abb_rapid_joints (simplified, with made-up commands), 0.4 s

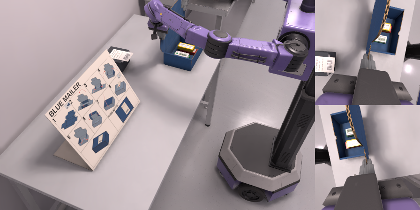R joints 104 33 75 60 -26 -93 -37, 636 -179 198, 3 42 -91, 100 -5 1, 2. L joints 99 24 82 51 -29 -97 -36, 646 120 197, 0 -43 -90, -100 2 -1, 3. Torso joints 710. Base. Camera 171 1344 1060, 27 -65 -72, -93 -38 0
T_ROB_R: MoveAbsJ [103.8,33.3,74.7,59.9,-26.0,-93.0,-37.3], v10, fine, tool0;
T_ROB_R: g_MoveTo 2.3;
T_ROB_L: MoveAbsJ [99.0,23.5,82.2,51.1,-28.6,-97.3,-36.0], v10, fine, tool0;
T_ROB_L: g_MoveTo 2.8;
Set_torso [710.3];
Set_base [0.0,0.0,0.0];

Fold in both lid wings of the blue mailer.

T_ROB_R: MoveAbsJ [108.5,40.0,69.0,77.8,-40.1,-74.6,-10.6], v200, fine, tool0;
T_ROB_R: g_MoveTo 0.0;
T_ROB_L: MoveAbsJ [103.2,31.5,76.0,71.3,-41.9,-77.9,-9.3], v300, fine, tool0;
T_ROB_L: g_MoveTo 0.0;
Set_torso [708.8];
Set_base [0.2,0.0,0.0];
